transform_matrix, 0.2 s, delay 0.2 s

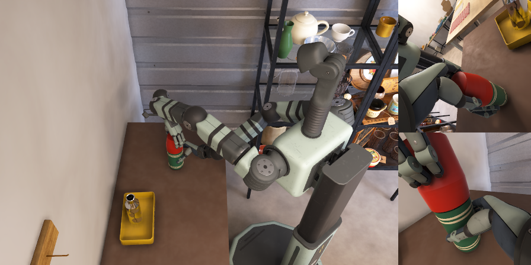R 524 245 73, 30 86 -41, 94 -33 1, 67, tips 13 -2 105, 18 80 107, 3 75 106, -10 75 103. L 523 252 179, 0 -1 -100, 100 -9 0, 62, tips 13 -2 105, 18 -76 105, 3 -77 105, -11 -72 102. Base. Camera -346 823 1425, 51 -42 -76, -64 -77 0
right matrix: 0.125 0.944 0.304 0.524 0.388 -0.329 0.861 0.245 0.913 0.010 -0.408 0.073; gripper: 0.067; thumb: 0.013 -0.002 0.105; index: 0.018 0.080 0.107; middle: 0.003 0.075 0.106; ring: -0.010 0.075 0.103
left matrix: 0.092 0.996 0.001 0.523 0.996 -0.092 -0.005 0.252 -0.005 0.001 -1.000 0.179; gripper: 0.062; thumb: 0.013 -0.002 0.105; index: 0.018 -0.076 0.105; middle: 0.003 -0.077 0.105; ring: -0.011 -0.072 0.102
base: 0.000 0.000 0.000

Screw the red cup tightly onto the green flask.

right matrix: 0.130 0.945 0.301 0.524 0.387 -0.328 0.862 0.245 0.913 0.004 -0.409 0.073; gripper: 0.052; thumb: 0.014 0.024 0.106; index: 0.017 0.074 0.108; middle: 0.003 0.063 0.105; ring: -0.010 0.072 0.103
left matrix: 0.261 0.965 -0.001 0.523 0.965 -0.261 -0.008 0.252 -0.008 0.001 -1.000 0.178; gripper: 0.046; thumb: 0.013 -0.029 0.102; index: 0.018 -0.062 0.105; middle: 0.003 -0.069 0.105; ring: -0.010 -0.069 0.102
